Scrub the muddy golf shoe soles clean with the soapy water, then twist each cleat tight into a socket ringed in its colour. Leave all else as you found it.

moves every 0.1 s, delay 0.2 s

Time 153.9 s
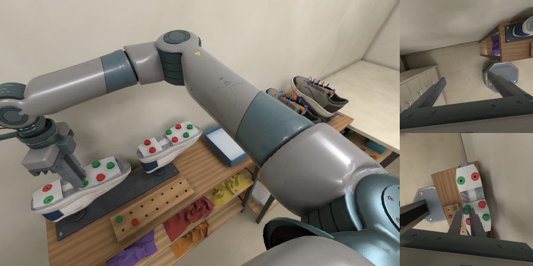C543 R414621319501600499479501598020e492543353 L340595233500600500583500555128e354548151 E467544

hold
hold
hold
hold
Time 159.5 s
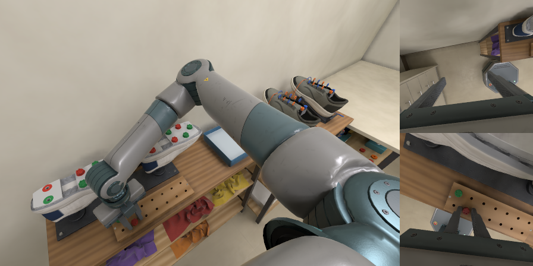C543 R447663306500600500564500577030e502562361 L339595233500600500583500555128e354548152 E467544

hold
R501499500
R501491500
R500476500
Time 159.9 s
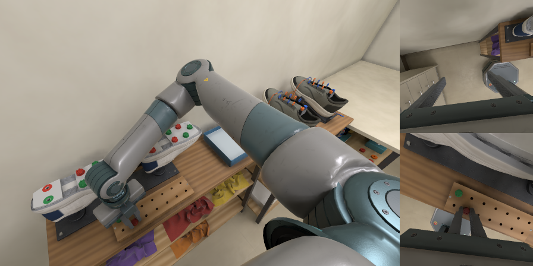C543 R447663305500600500564500577020e502562361 L339595233500600500583500555128e354548152 E467544

R495459499500499500500
R485446498500496500500e494462497
R475440497500493500500e485458490
R465438496500491500500
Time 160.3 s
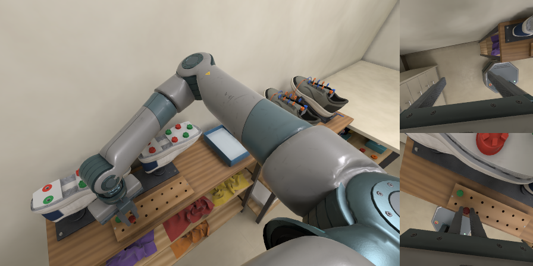C543 R445652305500600500563500577020e502554361 L339595233500600500583500555128e354548151 E467544

R459438495500490500500
R457438496500489500500
R453442499500489500500
R447451504500488500500
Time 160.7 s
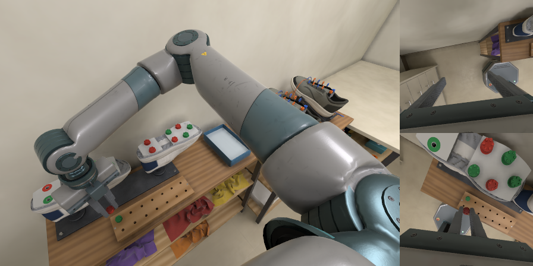C543 R431631304500600500554500584020e495541356 L339595233500600500583500555128e354548152 E467544

R440464512500488500500
R435479519500488501500e464500473
R432490524500489501500
R431496527501489501500
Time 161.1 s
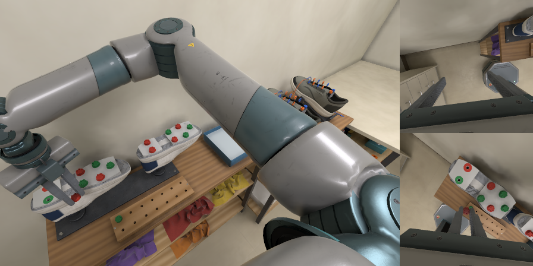C543 R412617307501600499542500591020e485536348 L339595233500600500583500555128e354548152 E467544

R439504524501491502500
R455514519501493502500
R474517512
R489513507501498501500
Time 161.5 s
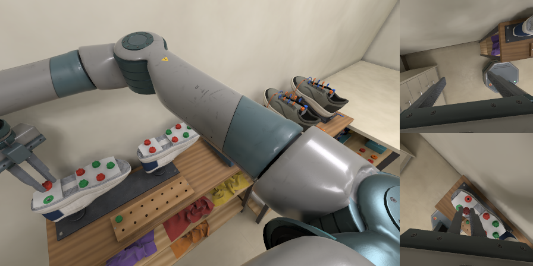C543 R391618315501600499531501595020e473542337 L340595233500600500583500555128e354548152 E467544

hold
hold
hold
hold
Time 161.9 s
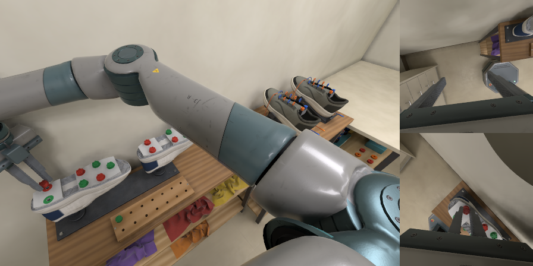C543 R387621317500600499529500596020e470545336 L340595233500600500583500555128e354548152 E467544

hold
R502502499
R502505498
R502506499
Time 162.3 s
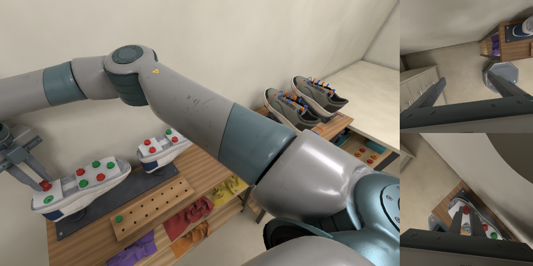C543 R387622317500600500529500596020e470545336 L340595233500600500583500555128e354548152 E467544

R502505499
R502504500
R502503500501503501500
R502502500501522500500e497498496
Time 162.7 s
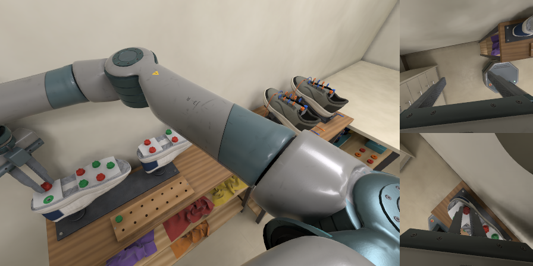C543 R387624317500600500529500596020e470546336 L340595233500600500583500555128e354548152 E467544

R502501500500543500500
R502501500500559500500
R502501500500565500500e497496496
R502501500500567500500
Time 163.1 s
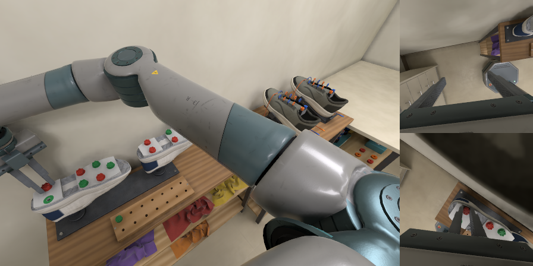C543 R387624317500600500563500577020e470545336 L340595233500600500583500555128e354548152 E467544

R502501500500564500500
R502500500500546500500
R501500500500525500500
hold
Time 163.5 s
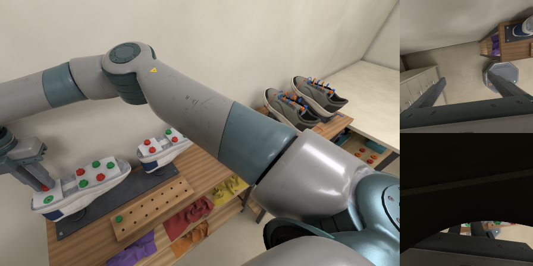C543 R387625317500600500597500523020e470544335 L340595233500600500583500555128e354548152 E467544

hold
hold
hold
R501500500500501500510
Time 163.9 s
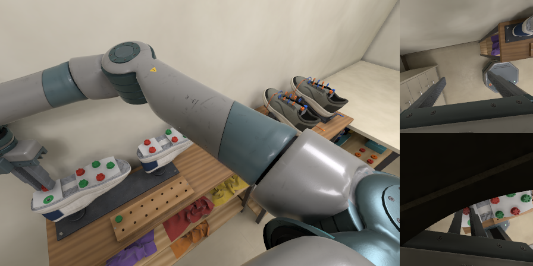C543 R387625317500600500600500509020e470543335 L340595233500600500583500555128e354548152 E467544

R501500500500501500508
hold
R502499499
R502498499500489500500e498499497
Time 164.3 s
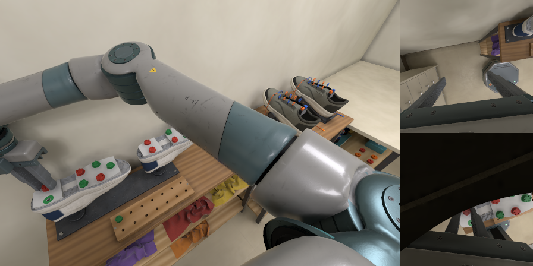C543 R387625317500600500600500508028e470544335 L340595233500600500583500555128e354548152 E467544

R502498499500471500500
R501498499500454500500
R501499499500445500500
R502499500500441500500e500508500
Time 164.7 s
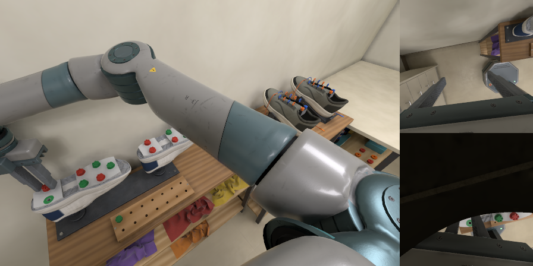C543 R387625317500600500596500527028e470543335 L340595233500600500583500555128e354548152 E467544

R502499500500441500500
R502499500500451501500
R501499499500470500500
R502499499500486500500
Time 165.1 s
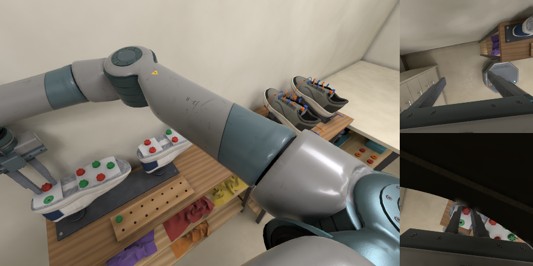C543 R387625317500600500553500585028e470546336 L340595233500600500583500555128e354548152 E467544

hold
hold
hold
R501499500500501500472
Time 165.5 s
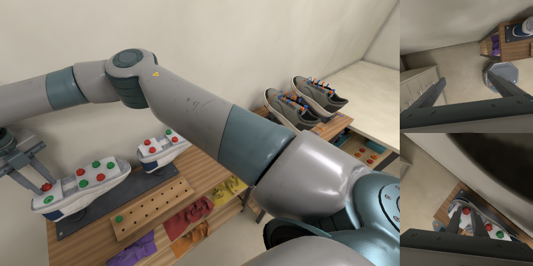C543 R387625317500600500542500591028e470547336 L340595233500600500583500555128e354548152 E467544

hold
R501499500
hold
R501499500500503501500
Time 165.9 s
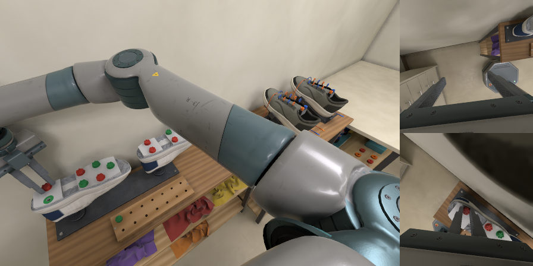C543 R387625317500600500542500591020e470547336 L340595233500600500583500555128e354548152 E467544

R501499500500522501500e499496498
R501499500500543500500
R501500500500559500500
R501499500500565500500e496494495
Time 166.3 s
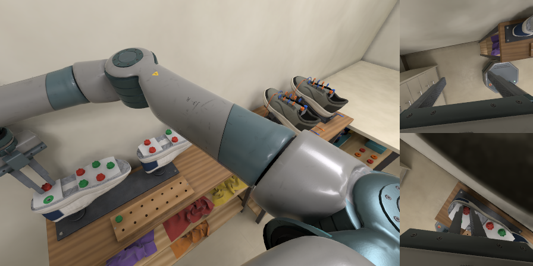C543 R387625317500600500560500580020e470546335 L340595233500600500583500555128e354548152 E467544

R501499500500567501500
R501499500501564500500
R501499500501546500500
hold
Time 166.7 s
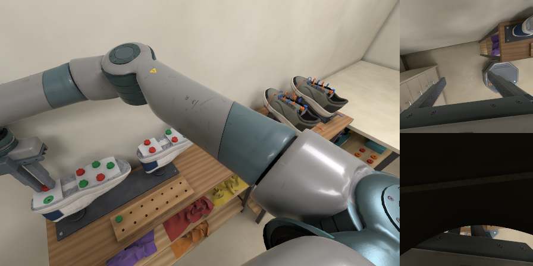C543 R387625317500600500599500517021e470543335 L340595233500600500583500555128e354548152 E467544

hold
R501499499
hold
hold
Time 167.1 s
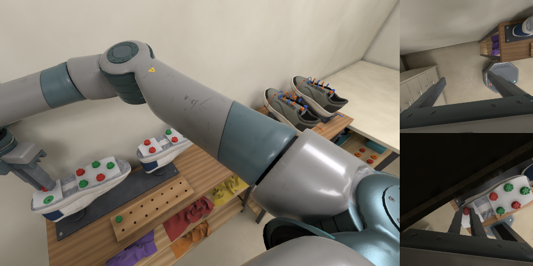C543 R387625317501600500600499495020e470543334 L340595233500600500583500555128e354548152 E467544

R501499499499501501510
hold
hold
hold
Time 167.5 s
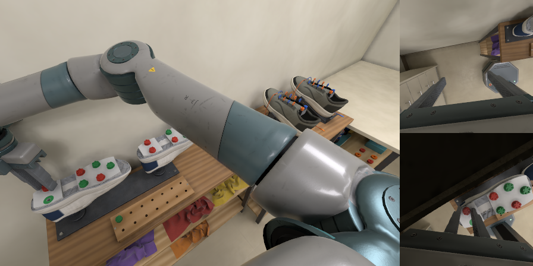C543 R387625317500600500600500495030e470543335 L340595233500600500583500555128e354548152 E467544

R504492498500497500500
R508479496500492500500e503486500
R521475489500486500500
R540482479500480500500
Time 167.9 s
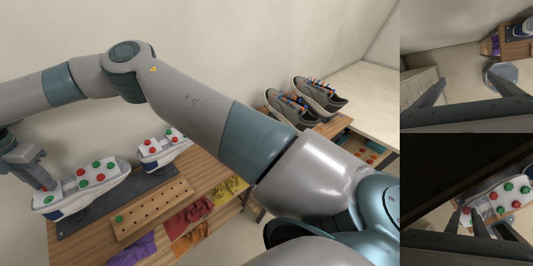C543 R388623317500600500600500497030e471541335 L340595233500600500583500555128e354548152 E467544

R557493471500476500500
R565499467500474500500
R566509470500473500500e529494524
R562523477500471499500
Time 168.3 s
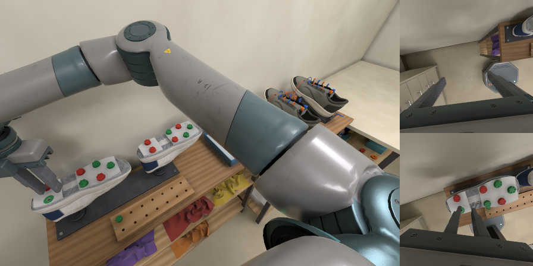C543 R403619308499600500597500523030e480535343 L340595233500600500583500555128e354548152 E467544

R555540489500471499500
R545553501499472499500
R538561509499473499500
R533565513499473499500e515542516
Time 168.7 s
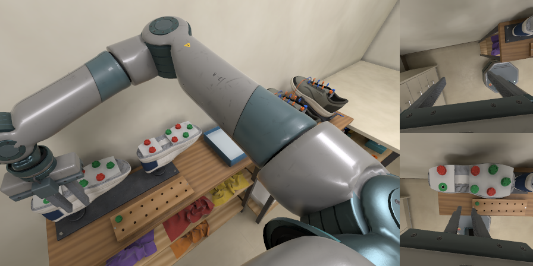C543 R422630304499600501585500553030e489539351 L339595233500600500583500555128e354548152 E467544

R528562512500477499500e511538511
R520556509500484500500e506535506
R513548504500491500500
R506540502
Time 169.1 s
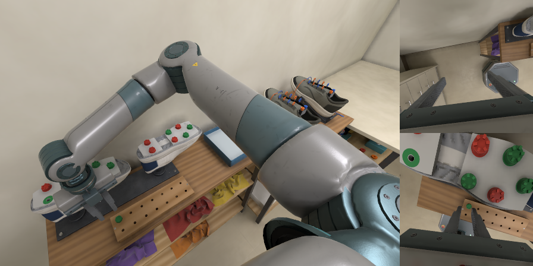C543 R431651307500600500567500574030e493552356 L339595233500600500583500555128e354548151 E467544

R503529501
R502517500
hold
hold
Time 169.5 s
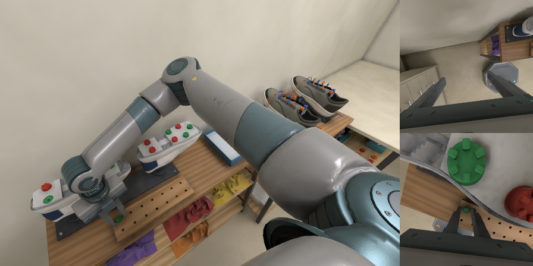C543 R432662308500600500564500577030e494560356 L339595233500600500583500555128e354548152 E467544

R501499499
hold
hold
hold
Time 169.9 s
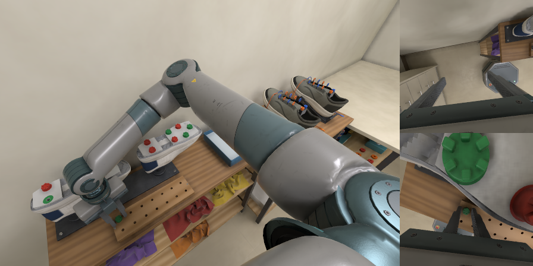C543 R432663308500600500564500577030e493560356 L339595233500600500583500555128e354548152 E467544

R501499500500500500469
hold
hold
hold
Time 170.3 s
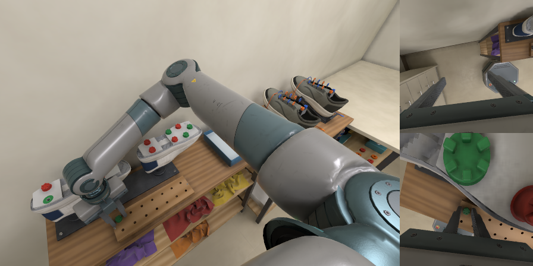C543 R432663308500600500564500577020e493560356 L339595233500600500583500555128e354548152 E467544

R501491499
R501476499
R498460498500497500500e500473500
R492449495500490500500e495465496
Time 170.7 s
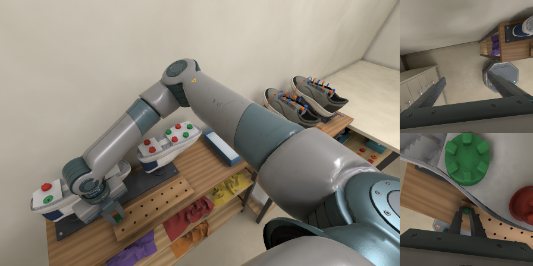C543 R432662308500600500564500577020e493560356 L339595233500600500583500555128e354548152 E467544

R484442490500483500500
R476438485500476500500
R470436483500471500500
R468435482500469500500
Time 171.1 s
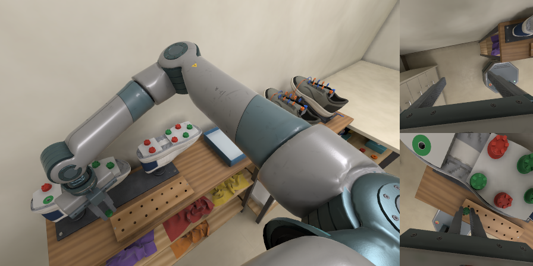C543 R427642305500600500551500586020e491546354 L339595233500600500583500555128e354548152 E467544

R464440486500467500500
R457449494500467500500
R448464506500466500500e471493474
R440479517500467501500e467504472
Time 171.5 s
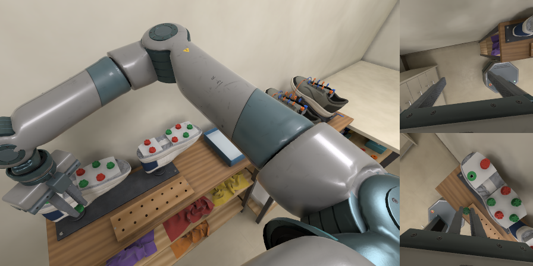C543 R415622301500600500515500599020e484537347 L339595233500600500583500555128e354548152 E467544

R445495520500472501500
R460511517501480501500
R478517511501489501500
hold
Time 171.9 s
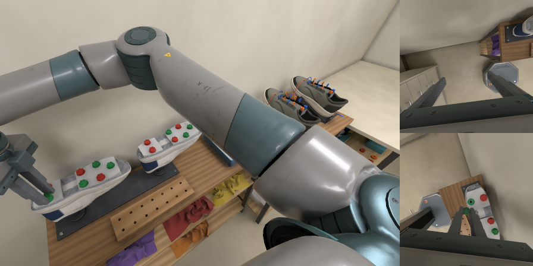C543 R398618306501600499484501599020e476538341 L340595233500600500583500555128e354548152 E467544

hold
R501501500500499501500
hold
hold
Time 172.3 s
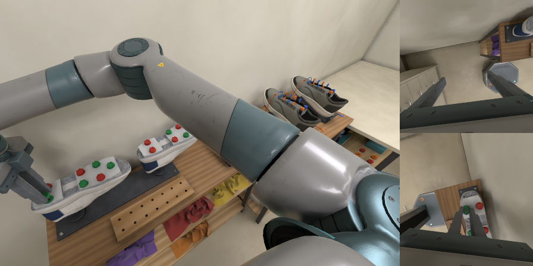C543 R394621308500600500478500598020e473542338 L340595233500600500583500555128e354548152 E467544

R501502500
R502504499
R502506499
R502506499
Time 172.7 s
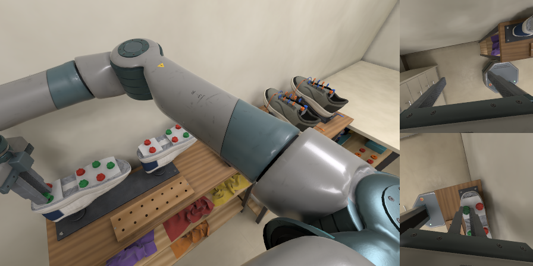C543 R394622308500600500477500597020e473543338 L340595233500600500583500555128e354548152 E467544

R502505500
R502503500500504500500
R502501500500522500500
R501501500500543500500e497496496
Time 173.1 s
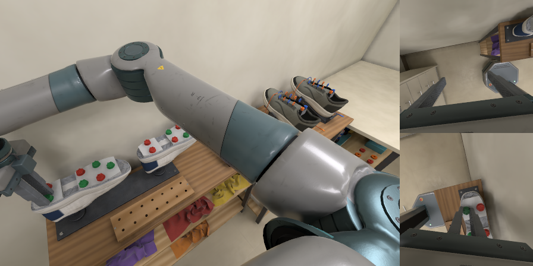C543 R394624308500600500478500598020e473544338 L340595233500600500583500555128e354548152 E467544

R501501500500559500500
R501501500500566500500
R501501500500567500500e498493496
R501501500500568500500
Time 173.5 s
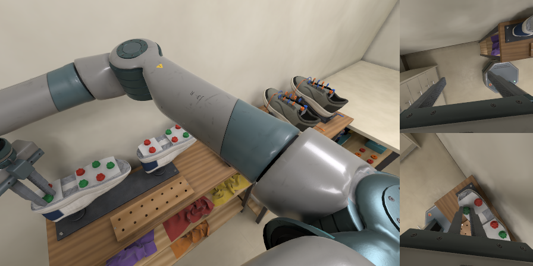C543 R394624308500600500535500594020e472542338 L340595233500600500583500555128e354548152 E467544

R501500500500568500500
R501500499500568500500e496491494
R501500499500568500500
R501500499500568500500
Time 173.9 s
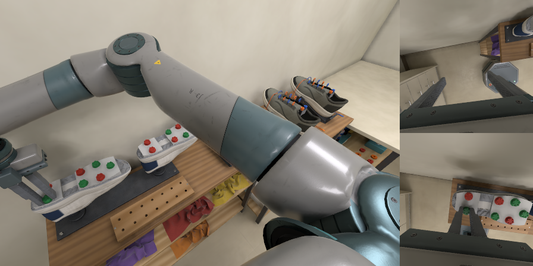C543 R394625308500600500591500541020e472539337 L339595233500600500583500555128e354548152 E467544

R501500499500568500500e496490493
R501500499500564500500
R501500499500546500500
hold
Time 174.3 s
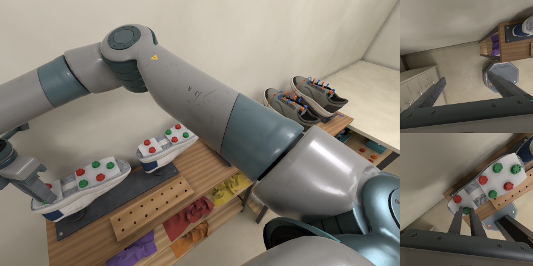C543 R394625308500600500594500465021e472535335 L339595233500600500583500555128e354548152 E467544

hold
R501499501500503500500
hold
hold
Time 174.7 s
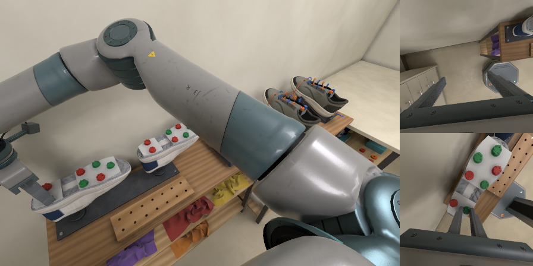C543 R394625307500600500584500446020e472534335 L340595233500600500583500555128e354548152 E467544

hold
R501499500501500501510
hold
R501499500
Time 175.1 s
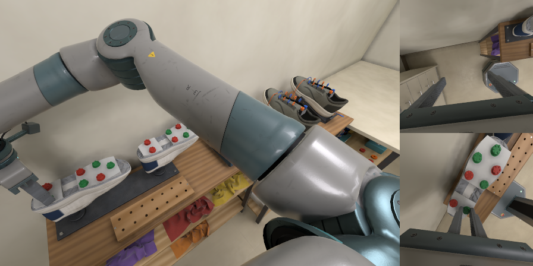C543 R394625308500600500584500445030e472534335 L340595233500600500583500555128e354548152 E467544

R501499500500500500500
R502490500500497500500
R503476500500492500500
R507463505500486500500
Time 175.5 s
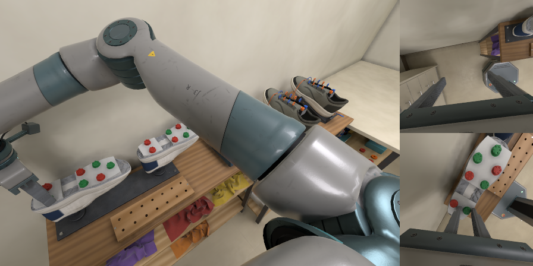C543 R394625308500600500584500446030e472534335 L340595233500600500583500555128e354548152 E467544

R515459512500481500500
R526461523500476500500e526481519
R538467535500471500500e537484529
R546471544500467500500e546487535
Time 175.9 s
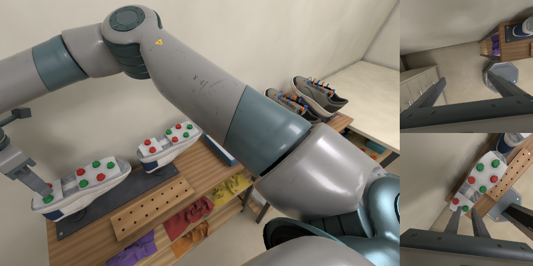C543 R398612311500600500593500464030e477528338 L340595233500600500583500555128e354548152 E467544

R551474548500465499500e551491536
R552475549500465499500e552494534
R553475549500465499500e553495531
R552474549500465499500
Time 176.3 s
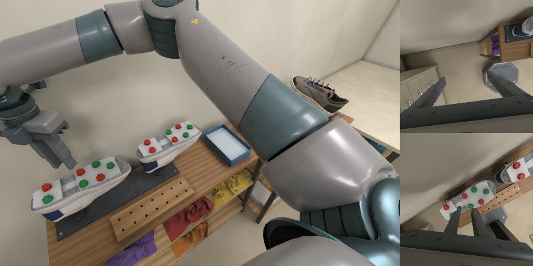C543 R413603326499600500600501503030e495523350 L340595233500600500583500555128e354548151 E467544

R552474549500465499500
R549476545500468499500
R542480539500472499500
R530486527500480500500
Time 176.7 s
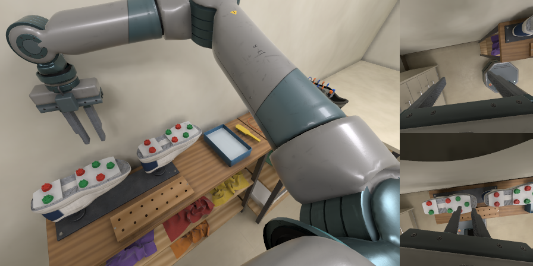C543 R430595343500600500591500542030e514522360 L339595233500600500583500555128e354548151 E467544

R517492515
hold
hold
hold
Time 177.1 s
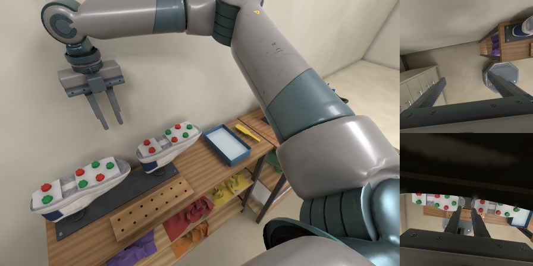C543 R437591350499600500582501557030e522523363 L339595233500600500583500555128e354548151 E467544

hold
R509498490500500500540e502495499
R517497478500500500540e508491499
R525496466500500500540
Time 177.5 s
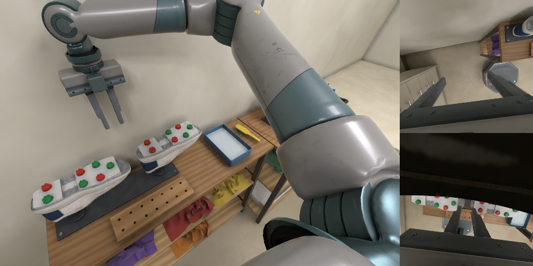C543 R438591350500600500582500557051e523523363 L339595233500600500583500555128e354548151 E467544

R530495459500500500540
R532494456500500500540
R533495456500500500518
R528496462
